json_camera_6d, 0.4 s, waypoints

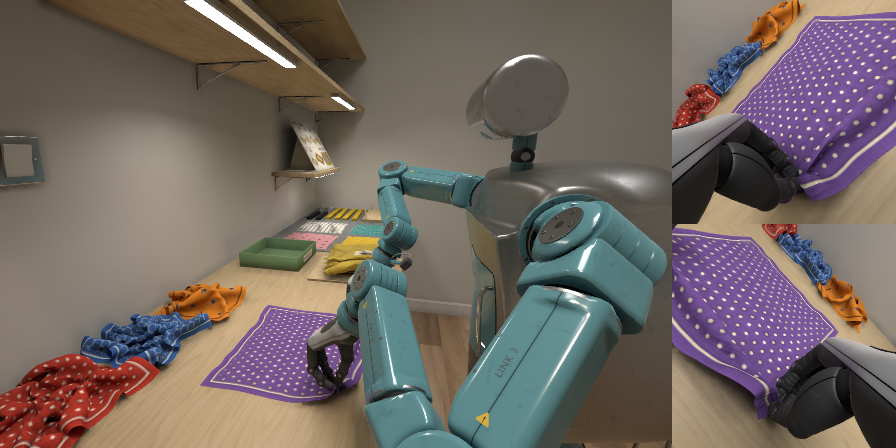R 76 228 859, 11 98 19, -99 10 9, 0, tips 16 42 122, 21 56 124, 4 57 124. L -1 285 609, 12 97 20, 92 -4 -39, 0, tips 15 -43 123, 21 -55 125, 4 -53 124. Base. Camera 1220, 1 -98 -22
{"right": {"position": [0.076, 0.228, 0.859], "rotation": [-0.068, 0.197, -0.978, -0.991, 0.100, 0.089], "gripper": 0.000, "thumb": [0.016, 0.042, 0.122], "index": [0.021, 0.056, 0.124], "middle": [0.004, 0.057, 0.124]}, "left": {"position": [-0.001, 0.285, 0.609], "rotation": [0.372, -0.228, 0.900, 0.920, -0.035, -0.389], "gripper": 0.000, "thumb": [0.015, -0.043, 0.123], "index": [0.021, -0.055, 0.125], "middle": [0.004, -0.053, 0.124]}, "base": [0.000, 0.000, 0.000]}

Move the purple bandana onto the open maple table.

{"right": {"position": [0.081, 0.231, 0.859], "rotation": [-0.068, 0.200, -0.977, -0.990, 0.106, 0.091], "gripper": 0.000, "thumb": [0.016, 0.047, 0.120], "index": [0.021, 0.051, 0.122], "middle": [0.004, 0.056, 0.123]}, "left": {"position": [0.003, 0.288, 0.608], "rotation": [0.372, -0.227, 0.900, 0.920, -0.039, -0.390], "gripper": 0.000, "thumb": [0.017, -0.051, 0.120], "index": [0.020, -0.047, 0.122], "middle": [0.004, -0.051, 0.124]}, "base": [0.000, 0.000, 0.000]}
